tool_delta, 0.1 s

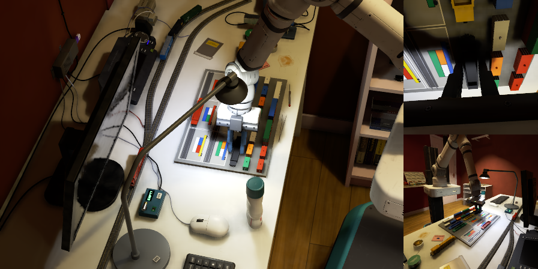R 42 1394 1190, -7 95 -31, 97 0 -23, 22. Base. Camera 1421, -3 75 66, 100 4 0

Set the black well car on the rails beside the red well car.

R500500500500500500498 B500500500
